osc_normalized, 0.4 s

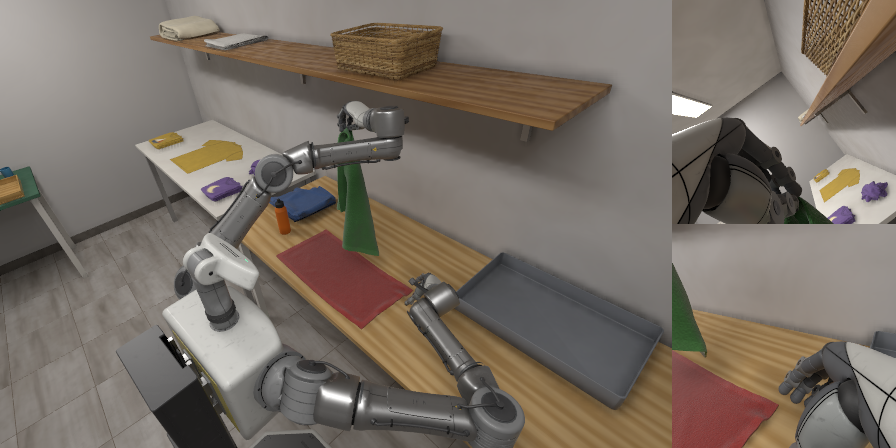R 634 -131 183, -8 60 -79, 98 18 3, 78, tips 11 4 134, 25 98 135, 7 98 136, -11 99 131. L 707 190 677, 11 66 -74, -13 -73 -67, 0, tips 19 -50 132, 27 -61 136, 6 -61 135, -11 -54 132. Base. Camera -118 -634 1131, 53 61 -58, 70 -70 -9

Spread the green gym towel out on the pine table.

[0.045, 0.352, -0.260, -0.341, -0.078, 0.046, -0.69, -0.003, -0.020, 0.000, 0.000, 0.025, 0.000, 0.000, 0.024, 0.000, 0.000, 0.019, 0.000, 0.000, 0.000, 0.000, 0.000, 0.000, 0.000, 1.00, 0.000, 0.000, 0.000, 0.000, 0.000, 0.000, 0.000, 0.000, 0.000, 0.000, 0.000, 0.000, 0.000, 0.000, 0.000]
